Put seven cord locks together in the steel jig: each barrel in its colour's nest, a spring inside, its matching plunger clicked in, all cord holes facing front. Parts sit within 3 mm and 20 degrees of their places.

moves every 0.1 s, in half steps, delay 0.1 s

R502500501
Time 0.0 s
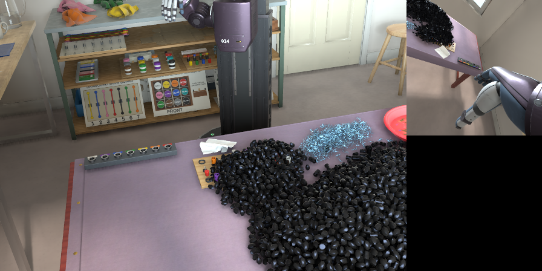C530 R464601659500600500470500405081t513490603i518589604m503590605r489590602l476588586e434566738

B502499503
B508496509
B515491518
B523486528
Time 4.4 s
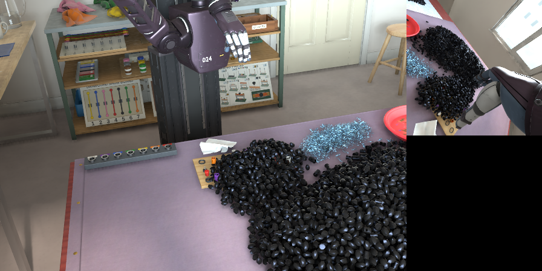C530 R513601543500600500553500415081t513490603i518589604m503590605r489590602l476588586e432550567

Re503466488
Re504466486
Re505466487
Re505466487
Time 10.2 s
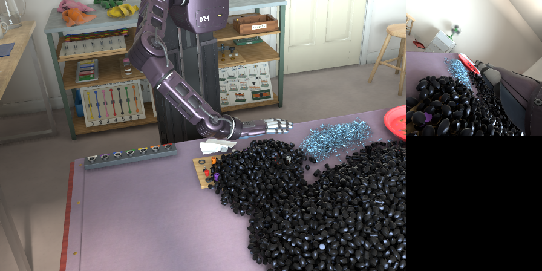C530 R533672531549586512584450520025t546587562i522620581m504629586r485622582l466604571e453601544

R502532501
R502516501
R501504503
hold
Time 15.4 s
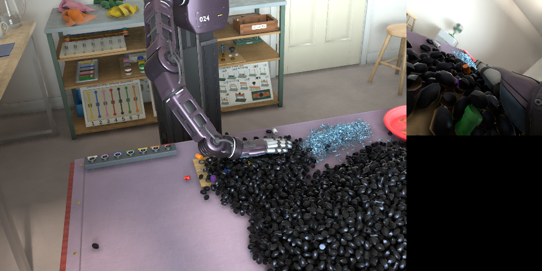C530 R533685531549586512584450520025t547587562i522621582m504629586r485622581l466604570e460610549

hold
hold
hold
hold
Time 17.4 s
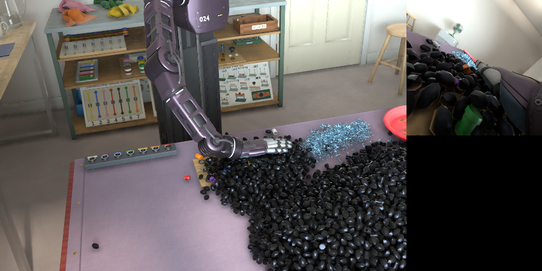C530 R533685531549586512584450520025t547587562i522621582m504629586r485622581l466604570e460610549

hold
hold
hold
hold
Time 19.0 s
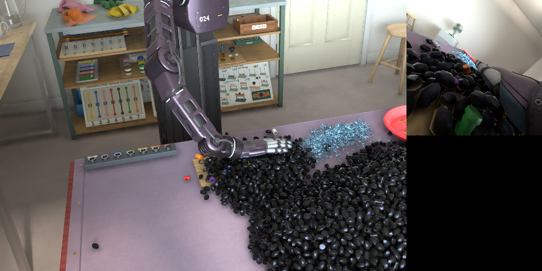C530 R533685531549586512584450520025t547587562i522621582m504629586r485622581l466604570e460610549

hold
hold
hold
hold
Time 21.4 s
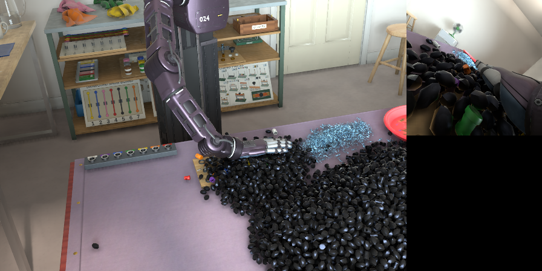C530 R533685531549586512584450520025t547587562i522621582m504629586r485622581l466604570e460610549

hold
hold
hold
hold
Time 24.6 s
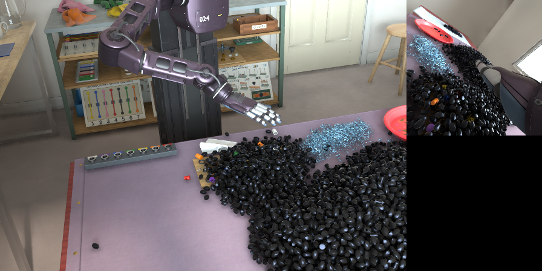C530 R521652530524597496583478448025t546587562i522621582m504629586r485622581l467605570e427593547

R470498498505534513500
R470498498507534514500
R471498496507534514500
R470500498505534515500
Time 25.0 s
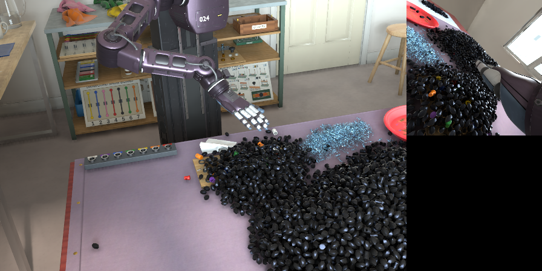C530 R514652529514599496569488429025t546587562i522621582m504629586r485622581l467605570e426594548

R468500497505534515500
R470498498505534513500
R471500496507534514500
R475500498505530513500
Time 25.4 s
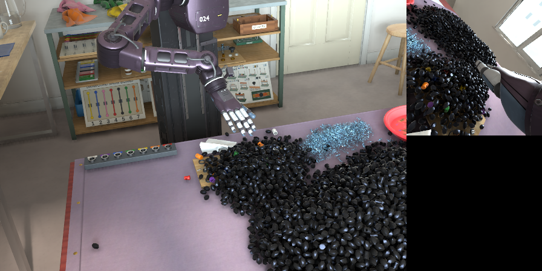C530 R507652528504600498550497414025t546587562i522621582m504629586r485622581l467605570e427594547

R486498498503520508500
R496498500
hold
hold
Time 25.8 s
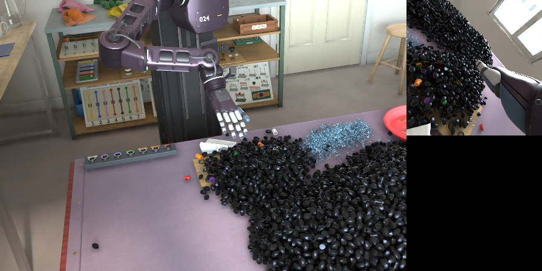C530 R505652528500600500542500409025t546587562i522621582m504629586r485622581l467604570e428594547

hold
hold
hold
hold
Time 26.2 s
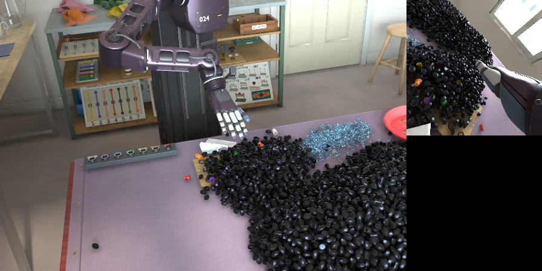C530 R505652528500600500542500409025t546587562i522621582m504629586r485622581l467604570e428594547

hold
hold
hold
hold
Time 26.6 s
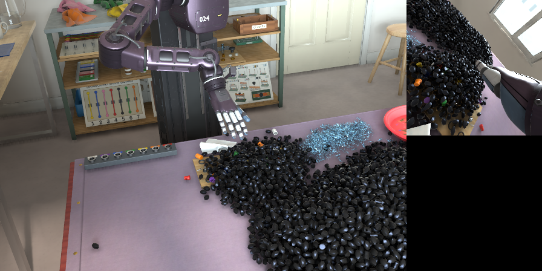C530 R505652528500600500542500409025t546587562i522621582m504629586r485622581l467604570e428594547

hold
hold
hold
hold
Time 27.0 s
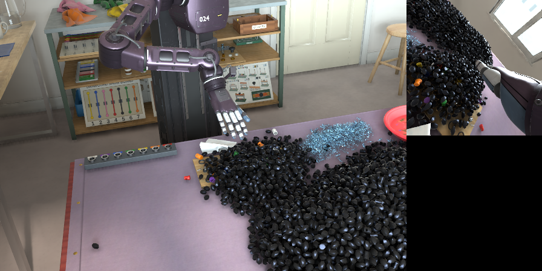C530 R505652528500600500542500409025t546587562i522621582m504629586r485622581l467604570e428594547

hold
hold
hold
hold
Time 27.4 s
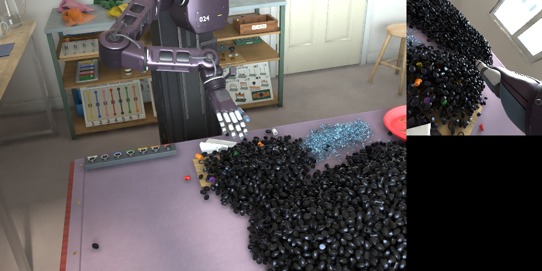C530 R505652528500600500542500409025t546587562i522621582m504629586r485622581l467604570e428594547

hold
hold
hold
hold
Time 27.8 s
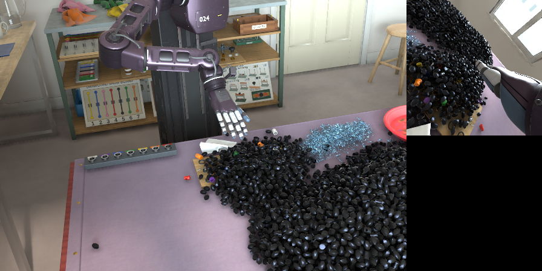C530 R505652528500600500542500409025t546587562i522621582m504629586r485622581l467604570e428594547

hold
hold
hold
hold
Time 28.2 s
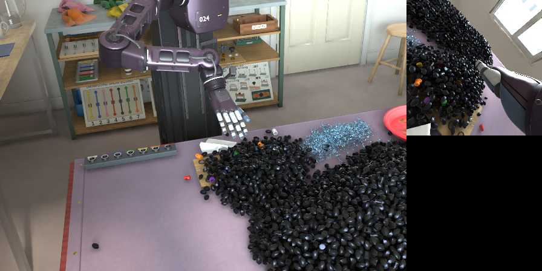C530 R505652528500600500542500409025t546587562i522621582m504629586r485622581l467605570e428594547

hold
hold
hold
hold
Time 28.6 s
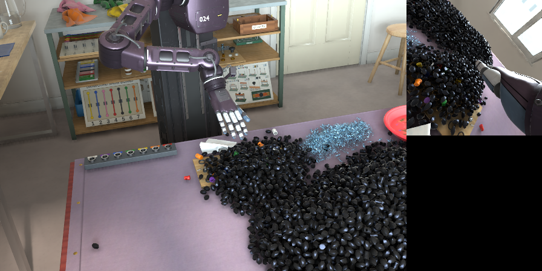C530 R505652528500600500542500409025t546587562i522621582m504629586r485622581l467605570e428594547

hold
hold
hold
hold
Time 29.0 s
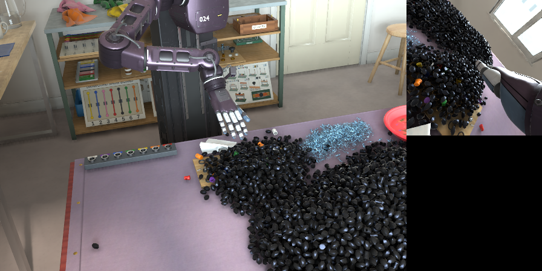C530 R505652528500600500542500409025t546587562i522621582m504629586r485622581l467604570e428594547

hold
hold
hold
hold
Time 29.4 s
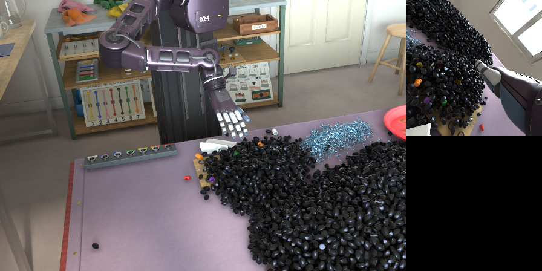C530 R505652528500600500542500409025t546587562i522621582m504629586r485622581l467604570e428594547

hold
hold
hold
hold
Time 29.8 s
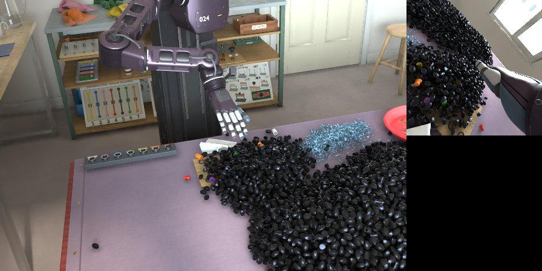C530 R505652528500600500542500409025t546587562i522621582m504629586r485622581l467604570e428594547

hold
hold
hold
hold
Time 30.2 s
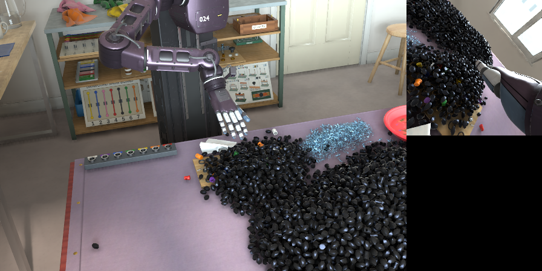C530 R505652528500600500542500409025t546587562i522621582m504629586r485622581l467605570e428594547

hold
hold
hold
hold
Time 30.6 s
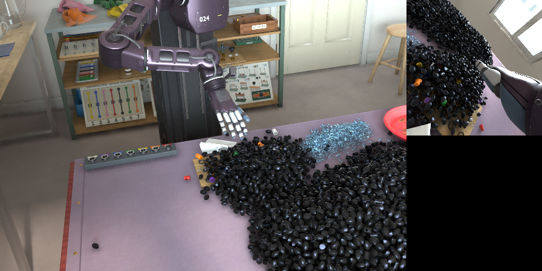C530 R505652528500600500542500409025t546587562i522621582m504629586r485622581l467605570e428594547

hold
hold
hold
hold
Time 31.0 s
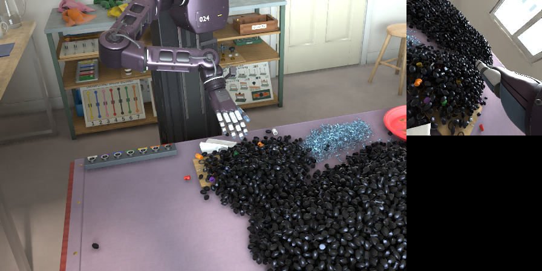C530 R505652528500600500542500409025t546587562i522621582m504629586r485622581l467604570e428594547

hold
hold
hold
hold
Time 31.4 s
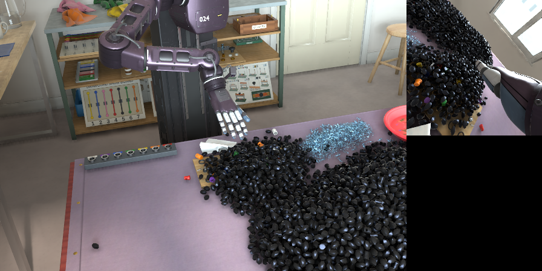C530 R505652528500600500542500409025t546587562i522621582m504629586r485622581l467604570e428594547

hold
hold
hold
hold
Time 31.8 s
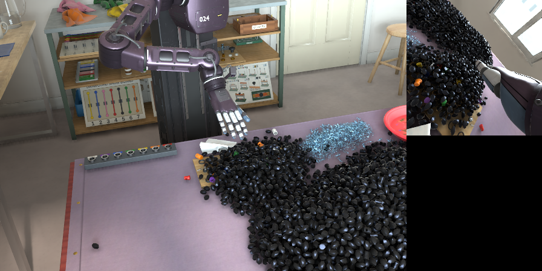C530 R505652528500600500542500409025t546587562i522621582m504629586r485622581l467605570e428594547

hold
hold
hold
hold
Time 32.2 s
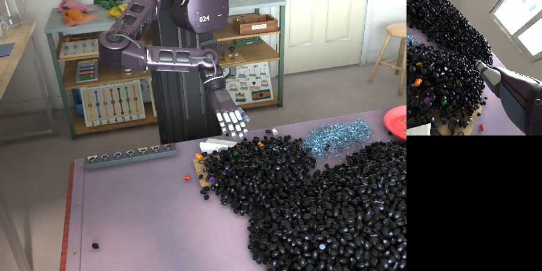C530 R505652528500600500542500409025t546587562i522621582m504629586r485622581l467605570e428594547

hold
hold
hold
hold
hold
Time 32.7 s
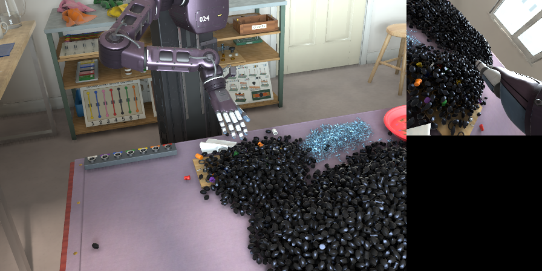C530 R505652528500600500542500409025t546587562i522621582m504629586r485622581l467604570e428594547

hold
hold
hold
hold
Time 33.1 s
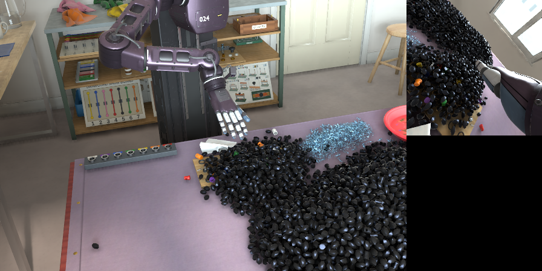C530 R505652528500600500542500409025t546587562i522621582m504629586r485622581l467604570e428594547

hold
hold
hold
hold
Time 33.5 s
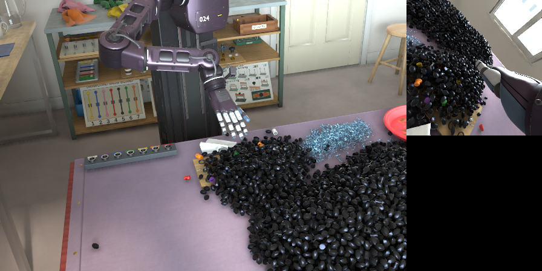C530 R505652528500600500542500409025t546587562i522621582m504629586r485622581l467605570e428594547

hold
hold
hold
hold
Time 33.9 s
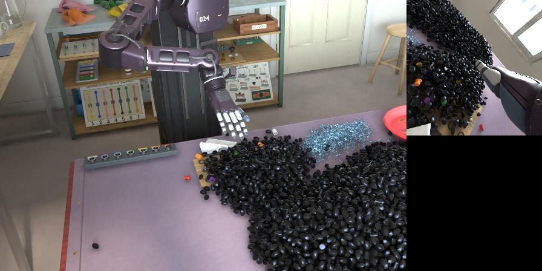C530 R505652528500600500542500409025t546587562i522621582m504629586r485622581l467604570e428594547

hold
hold
hold
hold
hold
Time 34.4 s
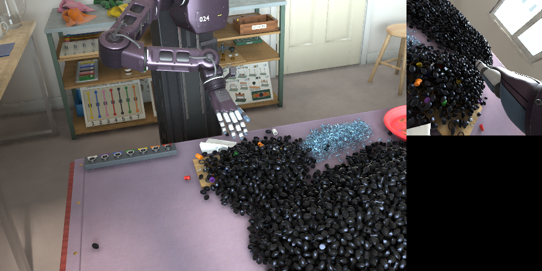C530 R505652528500600500542500409025t546587562i522621582m504629586r485622581l467604570e428594547

hold
hold
hold
hold
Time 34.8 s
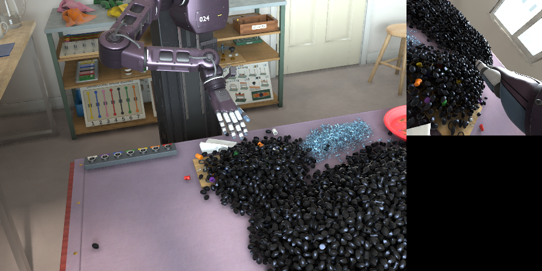C530 R505652528500600500542500409025t546587562i522621582m504629586r485622581l467605570e428594547

hold
hold
hold
hold
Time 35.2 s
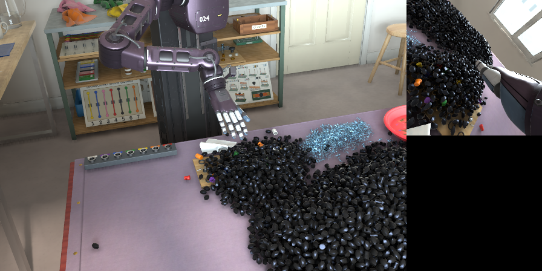C530 R505652528500600500542500409025t546587562i522621582m504629586r485622581l467604570e428594547

hold
hold
hold
hold
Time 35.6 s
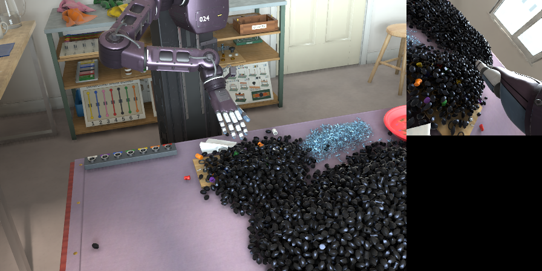C530 R505652528500600500542500409025t546587562i522621582m504629586r485622581l467604570e428594547

Rl500500499
Rt505497502i499498502m499498502r500500501
Rt518480513i496490510m499478515r501488511l499499501
Rt516455528i493479517m499434515r503450520l503476515
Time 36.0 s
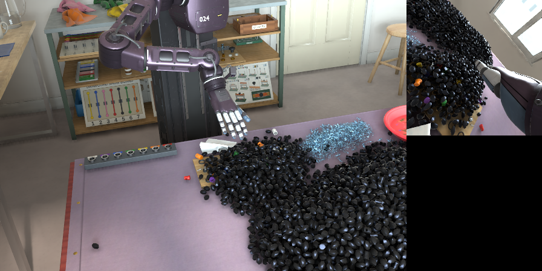C530 R505652528500600500542500409025t553583565i521618585m503623591r485620584l467603572e428594547

Rt494432538i492474518m501415484r505419497l510443509
Rt456423531i494478513m502434460r505429466l515433483
Rt454446516m502472462r507462455l511455466
Rt467466501r503491473
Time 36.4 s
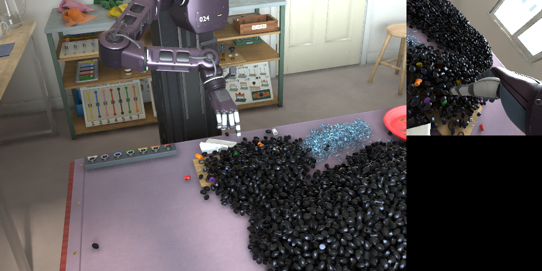C530 R505652528500600500542500409048t529504606i513591603m505537567r492535566l479534564e428594547

Rt488485497i500498501r500498494l504499489
Rt492493498m500500499r500500497l501500495
Rm500500499
Rl500500497
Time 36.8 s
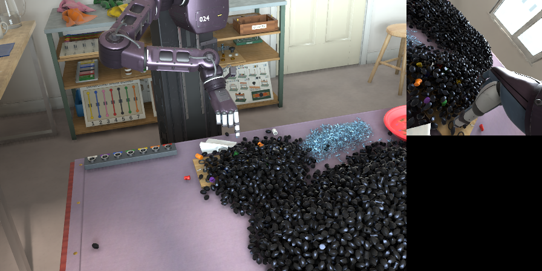C530 R505652528500600500542500409061t514489603i513589604m505537563r492534556l482533551e428594547

Rt499500500
hold
hold
hold
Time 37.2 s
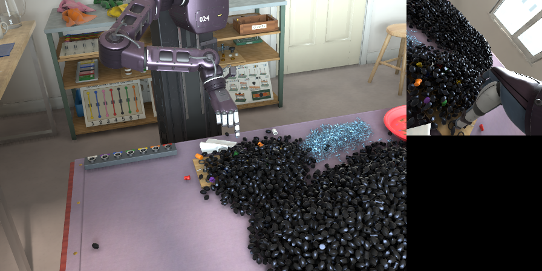C530 R505652528500600500542500409061t513489603i513589604m505537562r492534555l482533550e428594547

hold
hold
hold
hold
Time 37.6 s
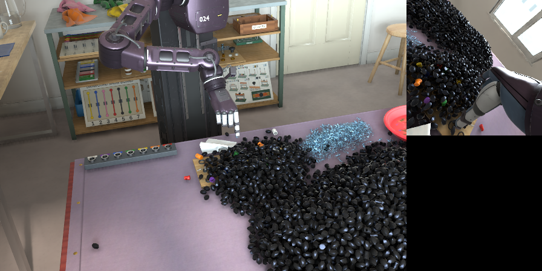C530 R505652528500600500542500409061t513489603i513589604m505537562r492534555l482533550e428594547

hold
hold
hold
hold
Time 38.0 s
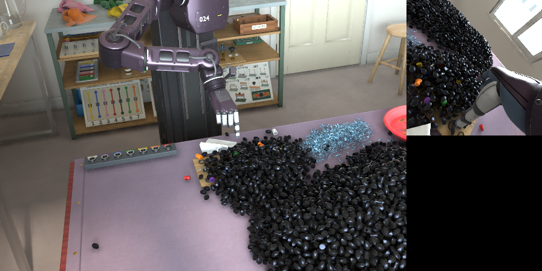C530 R505652528500600500542500409061t513489603i513589604m505537562r492534555l482533550e428594547

hold
hold
hold
hold
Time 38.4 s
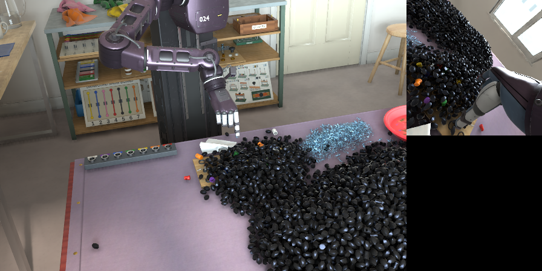C530 R505652528500600500542500409061t513489603i513589604m505537562r492534555l482533550e428594547

hold
hold
hold
R486498507499512491500t500505501i500495501
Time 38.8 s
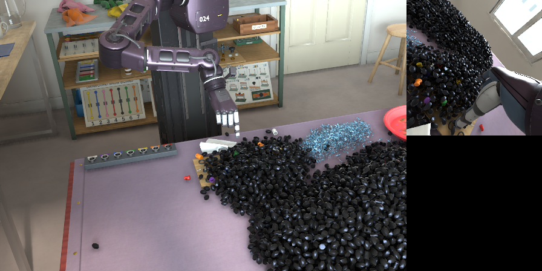C530 R505652528500600500542500409061t513489603i513589604m505537562r492534555l482533550e428594547

R471498512499526482500t500512501i500488501
R463500515499532478500t500512501i500488501
R463500515499532478500t500512500i500487500
R463500515499532478500t500512500i500488500
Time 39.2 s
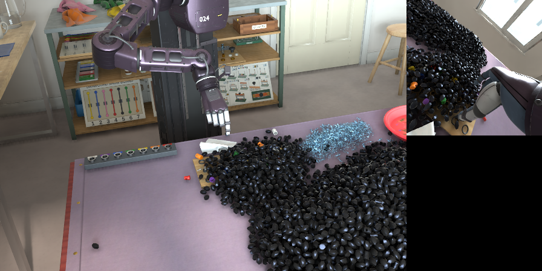C530 R499652530514599498524494403041t513502605i513575605m505537562r492534555l482533550e421596551

R463500515499534476500t500512500i500488500
R465500516499534476500t500512500i500488500
R464502517501532477500t500510500i500488500
R465504516499532478500t500508500i500495500
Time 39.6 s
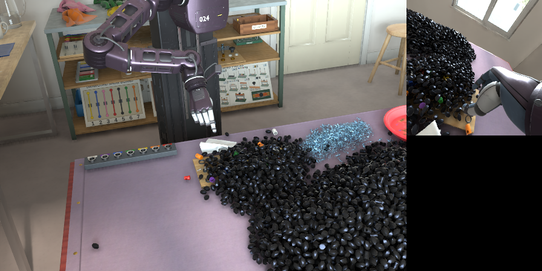C530 R492652533529595493499492400020t513516605i513560605m505537562r492534555l482533550e413596556

R465506516499532478500t500508500i500495500
R467510516499532478500t500509498i501489497m500500499r500500499
R468512515499532476500t500503500i500497500m500500501r500499500
R470518513499534476500t501512497i502488497m500500499r500500499l500500499e487506514
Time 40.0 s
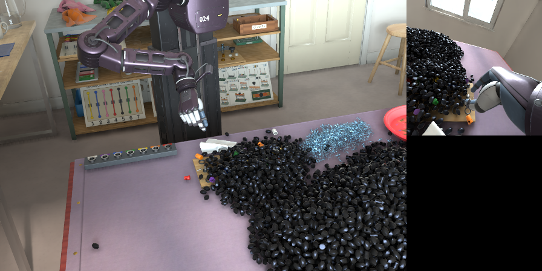C530 R485653536542589484475494403006t513525604i513551604m505537562r492534555l482533550e408597560

R477524512500532478500t503524490i504478490m500500498r500500498l501500498e492516514
R487530510500528480500t499498501i499504501m500500501r500500501l501500500e490546535
R493532506501524483500t499490503m500500501r500500501l500500501e487564551
R492534503498518488500t499490503e490558548
